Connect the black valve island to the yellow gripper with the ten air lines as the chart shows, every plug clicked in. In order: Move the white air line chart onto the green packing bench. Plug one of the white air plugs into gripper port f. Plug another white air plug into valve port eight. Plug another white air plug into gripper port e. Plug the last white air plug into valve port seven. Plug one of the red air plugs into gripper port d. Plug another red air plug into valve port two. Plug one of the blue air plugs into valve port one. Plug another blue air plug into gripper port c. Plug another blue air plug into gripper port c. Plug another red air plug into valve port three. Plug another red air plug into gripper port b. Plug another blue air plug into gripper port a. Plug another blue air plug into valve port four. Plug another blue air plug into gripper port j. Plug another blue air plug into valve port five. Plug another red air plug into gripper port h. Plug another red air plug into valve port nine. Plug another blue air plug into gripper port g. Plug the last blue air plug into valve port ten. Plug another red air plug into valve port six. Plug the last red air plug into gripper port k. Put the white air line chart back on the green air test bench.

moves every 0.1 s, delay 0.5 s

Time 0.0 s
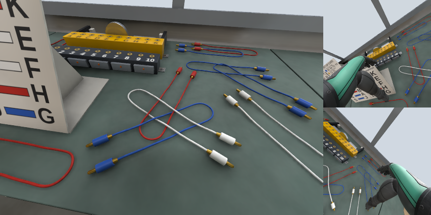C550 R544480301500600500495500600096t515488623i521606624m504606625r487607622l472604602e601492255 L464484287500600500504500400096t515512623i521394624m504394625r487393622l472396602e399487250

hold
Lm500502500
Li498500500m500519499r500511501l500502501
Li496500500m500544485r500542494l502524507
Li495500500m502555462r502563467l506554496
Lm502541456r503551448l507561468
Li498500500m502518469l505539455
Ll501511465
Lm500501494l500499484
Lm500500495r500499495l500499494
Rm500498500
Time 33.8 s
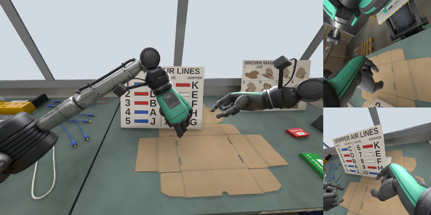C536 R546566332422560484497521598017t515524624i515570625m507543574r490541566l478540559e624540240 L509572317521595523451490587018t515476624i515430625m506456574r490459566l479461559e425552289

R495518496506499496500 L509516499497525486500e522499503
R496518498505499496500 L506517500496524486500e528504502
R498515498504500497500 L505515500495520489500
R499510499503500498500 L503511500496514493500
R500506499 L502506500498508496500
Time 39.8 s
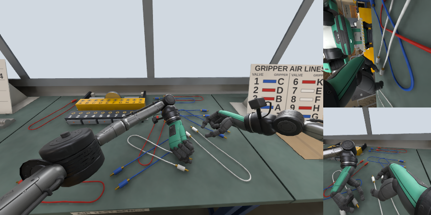C536 R540584328433574496494500600017t515524624i515570625m507543574r490541566l478540559e624541237 L525604314570566472537501593018t515476624i515430625m506456574r490459566l479461559e450561288

Lt503499500
L500508500
L500500500t504499501e496496501
L500493500i501501501e494491503
L499495500i501501501e497493502
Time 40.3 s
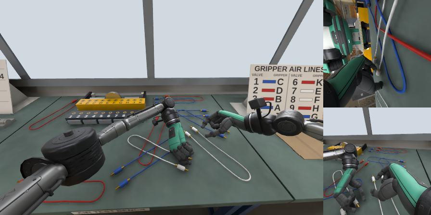C536 R540584328433574496494500600017t515524624i515570625m507543574r490541566l478540559e625541238 L525606314571565472537500593018t513476624i514430625m506456574r490459566l479461559e451560289

L499502500501501500500t501500500e502498500
L499509499t499500499i500500499
L500511499t499501499
L500510500
hold
Lt502499500
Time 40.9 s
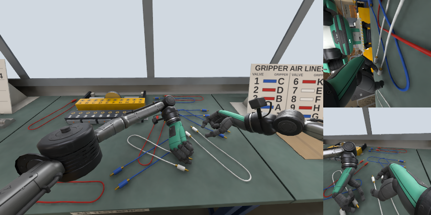C536 R540584328433574496494500600017t515524624i515570625m507543574r490541566l478540559e624541237 L525604314570566472536500593017t517475625i515431626m506456574r490459566l479461559e450558289

Lt502493499i501505499m500500499r500500499l500500499
L500508500t502487498i502511498m500500497r500500497l501500498
L500500500t503483496i503515496l501500497
L500493501t503488497i503514497m500500497r500500497
L500495502t501498500i501507499m500500497r500500497l501500497
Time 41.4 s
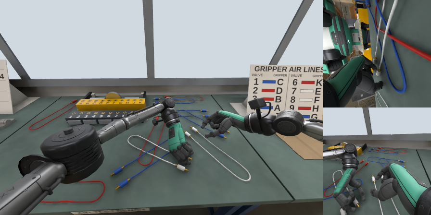C535 R540584328433574496494500600017t515524624i515570625m507543574r490541566l478540559e625541238 L525606314570565472537500593017t513476624i515431625m506456574r490459566l479461559e451559289

L500503501t500508503i499494503m500500497
L500509499t499511503i498490503m500500497r500499497l500499498
L500510499t499511502i498490502m500500499r500499500l499499500
L500510499i499490502m500500502r500500502l500499502
Lm500500504r500500504l500500503
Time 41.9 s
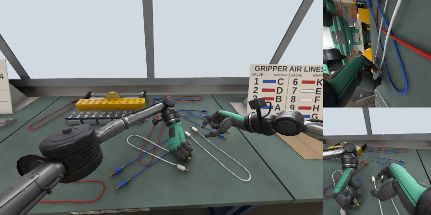C536 R540584328433574496494500600017t515524624i515570625m507543574r490541566l478540559e624541237 L525605314570566472537500593000t516461621i517443622m506456571r490460563l479461557e450558289

Ll500500503
Lm500500503r500500502
hold
hold
hold
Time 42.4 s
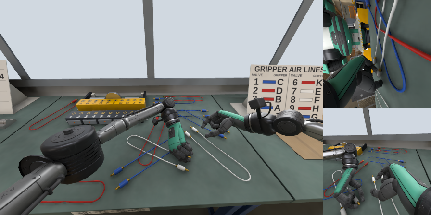C535 R540584328433574496494500600017t515524624i515570625m507543574r490541566l478540559e625541238 L525606315571565472537499593009t514473624i516442623m507456569r490459561l479460555e451559289

L499500499
L499493499
L500496500r500500501
L500503500t501501500i500497500m500500502r500500502l500500501
L500509499
L500510499t500501500
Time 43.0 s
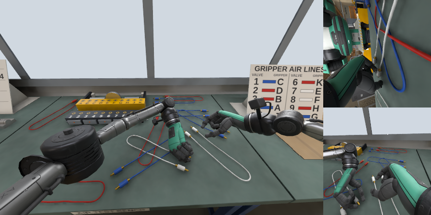C536 R540584328433574496494500600017t515524624i515570625m507543574r490541566l478540559e624541238 L524606314570566472537500593012t514474624i516438624m507456573r490459564l478460558e450559289

L500510500i500499501l501501501
Lr500501500
Lt502501501
Li501498501
L500508500t503501501i501497501
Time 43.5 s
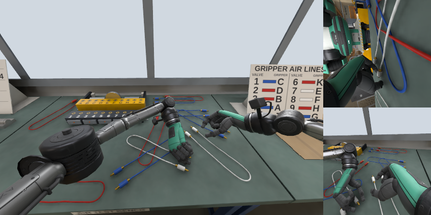C535 R540584328433574496494500600017t515524624i515570625m507543574r490541566l478540559e625541238 L525606314570566472537500593016t514475624i515432624m507456574r490459566l478460559e450559289

L500500500e495496502
L500493500t504502500
L500496500i501497501
Lt500501500i499500500
L500501499t498499500i499501500
L500499500t498499500
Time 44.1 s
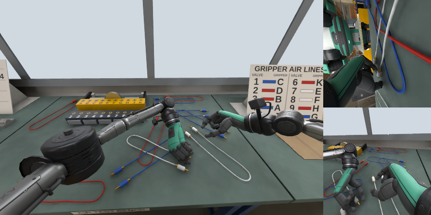C535 R540584328433574496494500600017t515524624i515570625m507543574r490541566l478540559e625541238 L524606314570565472537500593016t513475624i515432625m507456574r490460566l479461560e451559289

R500500500 L499497501
L498494503500499500500
L498499503500498500500
L498508503
L498513502
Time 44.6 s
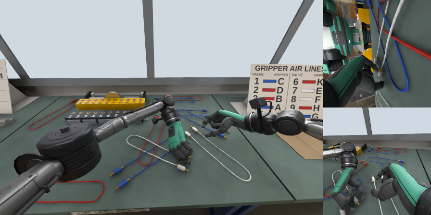C536 R540584328433574496494500600017t515524624i515570625m507543574r490541566l478540559e625541237 L524604314570566472537500593018t516476625i515430626m507456575r490460566l479461560e449558289

L500512500
L500510500
L500510500t502500500i501501500
hold
hold
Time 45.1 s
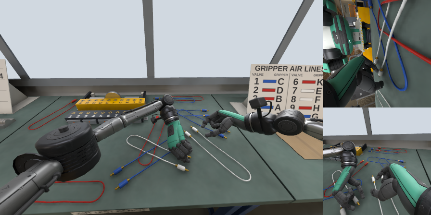C536 R540584328433574496494500600017t515524624i515570625m507543574r490541566l478540559e625541237 L523605315570566473536500593018t514476625i515430626m507456575r490460566l479461560e450558289

L500501500t503500500i501501500
L500493500501499502500
L500496500501498501500t504499500i502501500
L500503499501498500500t501500500i500500499
L500509498t499500500i499500500
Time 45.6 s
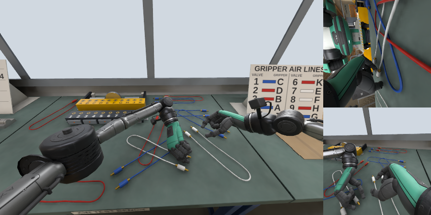C535 R540584328433574496494500600017t515524624i515570625m507543574r490541566l478540559e625541238 L523606316571565473536500593018t513476624i514430626m507456575r490460566l479461560e450559289

L500511499500499500500
L500510500
L501510500t502499500
L501510500i500498501
Lt503499500
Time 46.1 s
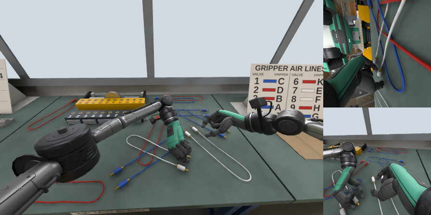C536 R540584328433574496494500600017t515524624i515570625m507543574r490541566l478540559e625541237 L523605315571566475534500594017t515476624i515432625m507456575r490460566l479461560e448559289

L501508500i501497501
L501500500
L501493500t504499500e495494502
L501495499501501500500
L500502499t501500500i500501500
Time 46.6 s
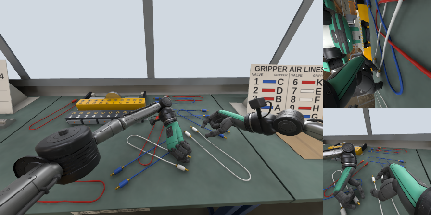C535 R540584328433574496494500600017t515524624i515570625m507543574r490541566l478540559e625541238 L523606316571565475533501594017t513476624i515432625m507456575r490460566l479461560e448559289

L500509499t499500500
L500510500t498500500
L500510500
hold
Lt502500500
hold
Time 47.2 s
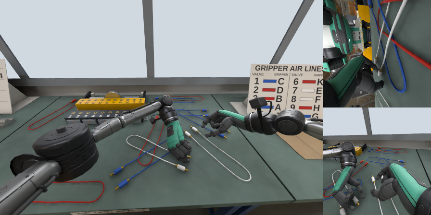C536 R540584328433574496494500600017t515524624i515570625m507543574r490541566l478540559e625541237 L523605315571566475534500594017t515475624i515430626m507456575r490460566l479461560e448558289

L501507500i501501499
L501499500t503500501
L501492501501501501500
L500494501i501501500
L500502500i500500501
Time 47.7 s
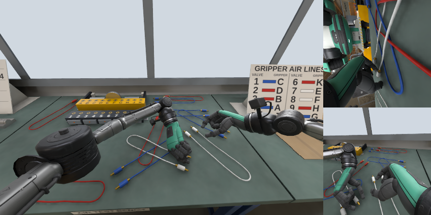C535 R540584328433574496494500600017t515524624i515570625m507543574r490541566l478540559e625541238 L523606316572565474534501594017t513476624i514430626m507456575r490460566l479461560e449559289

L500510499t499500500
L500511499t499500499
hold
hold
L501508500i501499500
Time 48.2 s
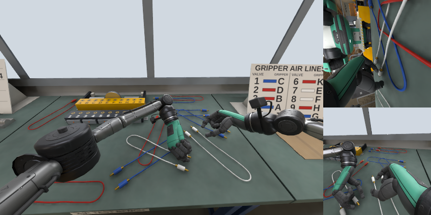C536 R540584328433574496494500600017t515524624i515570625m507543574r490541566l478540559e624541237 L523604315571566474535500594017t516476625i516431625m507456575r490460566l479461560e448558289

Lt503499500
L501507500i501498500
L500499500
L500492500i501498501
L501494500501501500500
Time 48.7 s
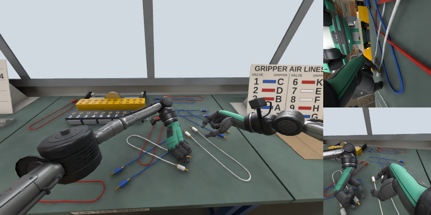C535 R540584328433574496494500600017t515524624i515570625m507543574r490541566l478540559e625541238 L523606316571565473535500594017t513476624i515432625m507456575r490460566l479461560e449559289

L501502500i500501500
L500510500t499500500e504500500
L500511500
hold
L500508500
hold
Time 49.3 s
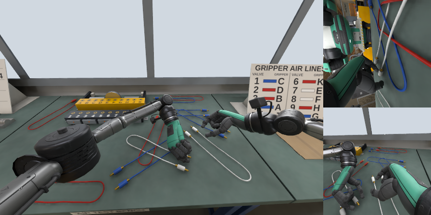C536 R540584328433574496494500600017t515524624i515570625m507543574r490541566l478540559e624541237 L523604315571566474535500594018t516476624i516429626m507456575r490460566l479461560e448558289

hold
L500499500t503501501i501501501
L500492500
L500494500
L500502500t500499500
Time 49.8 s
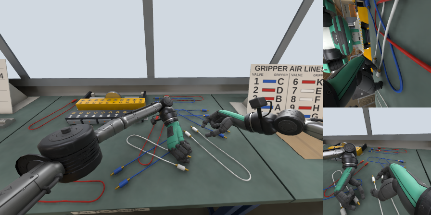C536 R540584328433574496494500600017t515524624i515570625m507543574r490541566l478540559e625541238 L524605316571565473536500593017t513475624i514430625m507456575r490460566l479461560e450558289

L500509499
L500511499
hold
L500508500i501499500
hold
hold
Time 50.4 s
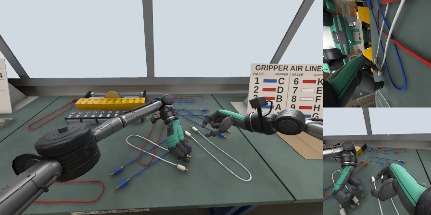C536 R540584328433574496494500600017t515524624i515570625m507543574r490541566l478540559e625541237 L523604315571566474535500594018t516476625i515431626m507456575r490460566l479461560e449558289

L499496500t503499499
L496486501i501499500
L490486503501500501500
L483497504501500502500t500501500e488494502
L487508503t499501501
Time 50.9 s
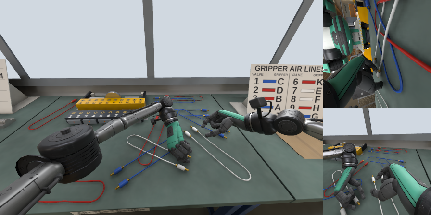C536 R540584328433574496494500600017t515524624i515570625m507543574r490541566l478540559e625541238 L524605316571565473535500593017t513476625i514431625m507456575r490460566l479461560e450559289

L495513502
L500510500
hold
Lt501500500
hold
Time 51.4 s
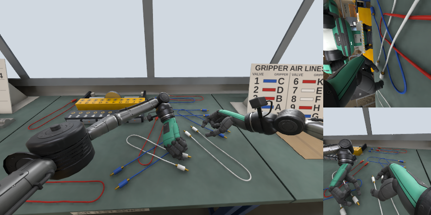C536 R540584328433574496494500600017t515524624i515570625m507543574r490541566l478540559e625541237 L518603317569567474535500594017t516476624i516430625m507456575r490460566l479461560e445557290

Lt501496500i500502501
Lt501494500i500504500
L500501500i500505500
Lt501494500i501507500
Lt501495500
Lt501495500i501507500
L500501500t501495500i501508500
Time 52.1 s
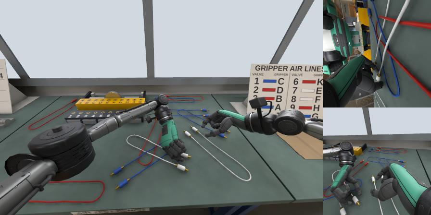C536 R540584328433574496494500600017t515524624i515570625m507543574r490541566l478540559e625541237 L518605317570567474535500594015t514474625i515431626m507456575r490460566l479461560e445558289

Lt500495500i501509499
Lt500495500i501510499
Lt500496499i501509498
Lt501490496i502514495m500500498r500499498l500499498
Lt502484494i503519493m500500497r500500497l500500497
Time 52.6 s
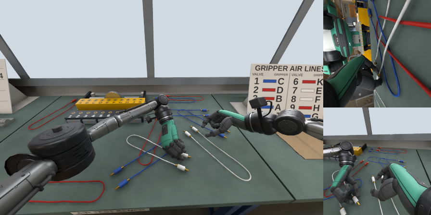C536 R540584328433574496494500600017t515524624i515570625m507543574r490541566l478540559e625541237 L518605317569567474536500593005t515466625i515437627m507456575r490460566l479461560e445558289

Lt502483493i503519492m500500497
Lt502483494i503519493m500500497r500500497l501500497
Lm500500497r500500497
Lm500500497l501499498
Lm500500497r499500497l500500498
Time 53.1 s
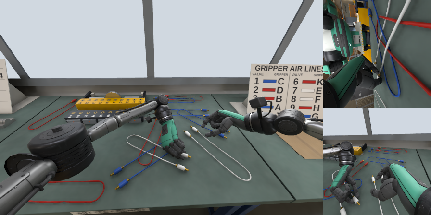C536 R540584328433574496494500600017t515524624i515570625m507543574r490541566l478540559e625541237 L518605317569567474536500593002t515465625i515440627m507456574r490460565l479461558e445558289

L500496500500499500500
L499488501500498500500m500500497r500499497l500500498
L494476502500494497500t502488496i503515495m500500497l500499498
L487467502501488495500t501490497i502513496r500499498e458494499
L479462503501482492500t502488496i503514495m500500497r499499499l500499499e441496493
L474459504500477488500t502485496i502516495m500499498r499499499l500499499e433501485
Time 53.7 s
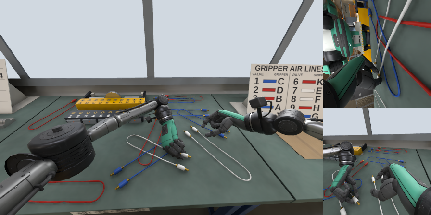C536 R540584328433574496494500600017t515524624i515570625m507543574r490541566l478540559e625541237 L518605317569567474535500594001t515464624i515440626m507456568r490460560l479460554e445558289

L471460504500473487500t502484495i503517494r500499499e433511475
L471460505500472486500t502482494i502518493r500498499e438513468
L471460505501472486500l500499500
L472460504501472487500t502483494i503518493
L473459504503472487500
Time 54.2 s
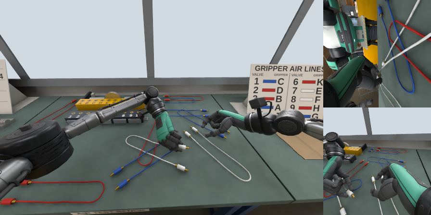C536 R540584328433574496494500600017t515524624i515570625m507543574r490541566l478540559e624541237 L512590319579561491514497599002t515465624i516441626m507456564r490459557l479459552e421556287

L473459504506473488500e459491460
L474459504508473490500e463486460
L475458504509473491500e469483462
L476459505510473491500e474482464
L477458506510473491500e478478466
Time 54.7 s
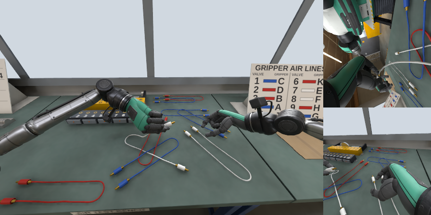C536 R540584328433574496494500600017t515524624i515570625m507543574r490541566l478540559e625541237 L499570322585543531467497594002t515465625i516441626m507455563r490457556l478458551e397559272

L479462505509475492500
L482466504508478494500
L484469504508481495500
L487471503507484495500t502484495i503516495
L490474502505487496500t502489497i502512497
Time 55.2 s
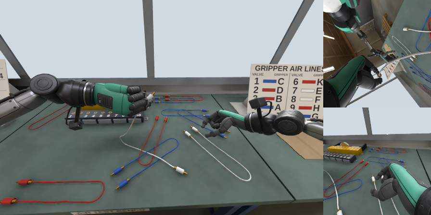C536 R540584328433574495494500600017t515524624i515570625m507543574r490541566l478540559e625541237 L485547327563521575425495565002t515465625i516441626m507455563r490457556l478458551e378551252

L491475503505488497500t501492497i501509497
L489470504506487498500t502491497i501510497r500500501l501501501
L488462504506486498500m500500501
L488457504506486498500t501490497
L489457504506487499500t501489497i502511497
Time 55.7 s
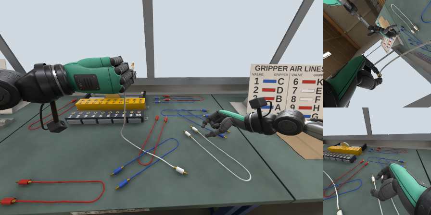C536 R540584328433574496494500600017t515524624i515570625m507543574r490541566l478540559e625541237 L473527330529501596404498529002t515465625i516441626m507455563r490457556l478458551e372539240

L491459503505489499500r500500499
L494461501503492499500t500490497i501510497
L496463500502496500500
L499464500r500500501
L500465500t501491497
